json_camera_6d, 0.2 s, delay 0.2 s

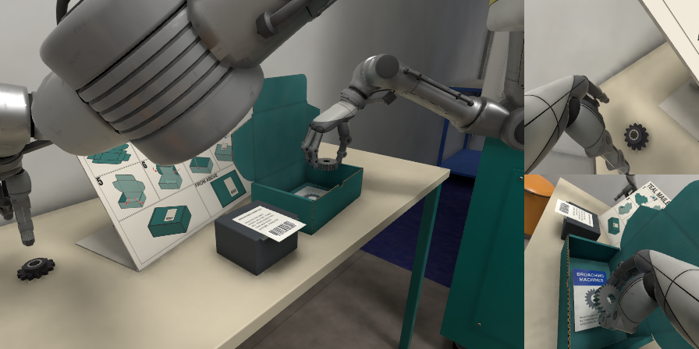R 162 -33 820, -1 94 35, -96 9 -27, 48, tips 13 19 134, 25 82 135, 6 83 135, -11 76 132. L -414 85 563, 0 93 37, 78 23 -58, 73, tips 9 10 133, 17 -112 134, 6 -47 81, -11 -43 73. Base. Camera 372, -1 -93 -36
{"right": {"position": [0.162, -0.033, 0.820], "rotation": [0.285, 0.338, -0.897, -0.958, 0.092, -0.270], "gripper": 0.048, "thumb": [0.013, 0.019, 0.134], "index": [0.025, 0.082, 0.135], "middle": [0.006, 0.083, 0.135], "ring": [-0.011, 0.076, 0.132]}, "left": {"position": [-0.414, 0.085, 0.563], "rotation": [0.622, -0.287, 0.729, 0.783, 0.228, -0.579], "gripper": 0.073, "thumb": [0.009, 0.010, 0.133], "index": [0.017, -0.112, 0.134], "middle": [0.006, -0.047, 0.081], "ring": [-0.011, -0.043, 0.073]}, "base": [0.000, 0.000, 0.000]}

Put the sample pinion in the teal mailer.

{"right": {"position": [0.161, 0.022, 0.840], "rotation": [0.285, 0.338, -0.897, -0.958, 0.092, -0.270], "gripper": 0.032, "thumb": [0.015, 0.053, 0.125], "index": [0.023, 0.060, 0.131], "middle": [0.006, 0.070, 0.132], "ring": [-0.011, 0.076, 0.132]}, "left": {"position": [-0.414, 0.085, 0.563], "rotation": [0.622, -0.285, 0.729, 0.783, 0.227, -0.579], "gripper": 0.067, "thumb": [0.010, 0.006, 0.134], "index": [0.017, -0.106, 0.135], "middle": [0.006, -0.047, 0.081], "ring": [-0.011, -0.043, 0.071]}, "base": [0.000, 0.000, 0.000]}
